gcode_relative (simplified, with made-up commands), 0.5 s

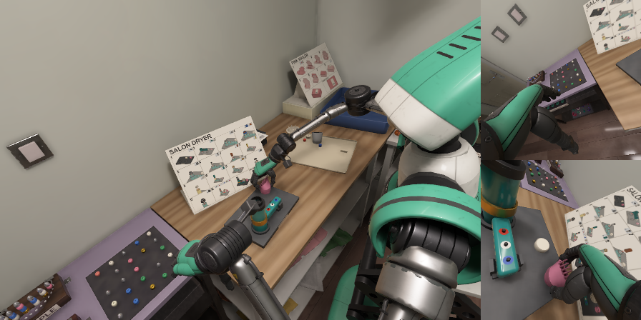R 583 -80 53, 1 -1 -100, 81 59 0, 43, tips 14 17 124, 24 75 125, 7 75 125, -10 43 56, -22 42 51. L 446 429 278, 0 0 -100, -100 0 0, 96, tips 15 12 123, 21 -106 124, 4 -106 125, -13 -107 122, -28 -104 102. Base. Camera 164 602 799, 49 -64 -59, -84 -52 -15

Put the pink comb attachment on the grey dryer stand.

T1 G91 G1 X-0.2 Y-0.8 Z-11.1 A0.0 B0.0 C0.0 S27.8
T1 M100 (thumb) 1.1 0.0 0.0
